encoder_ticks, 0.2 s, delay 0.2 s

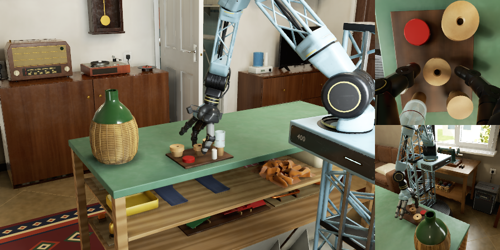R joints 57 39 -19 122 61 31 -37, 293 -508 50, 28 0 -96, -1 -100 0, 61, tips 0 -43 176, 30 125 157, 0 42 178, -30 125 157. Torso joints 509. Base. Camera 992 851 612, -41 -86 -30, -90 43 -1
2702,2488,1837,3431,2741,2402,1627,61,0,-43,176,30,125,157,0,42,178,-30,125,157,509,0,0,2048

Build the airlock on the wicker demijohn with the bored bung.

2703,2487,1838,3433,2741,2401,1626,45,0,-34,176,30,125,157,0,33,178,-30,125,156,509,0,0,2048
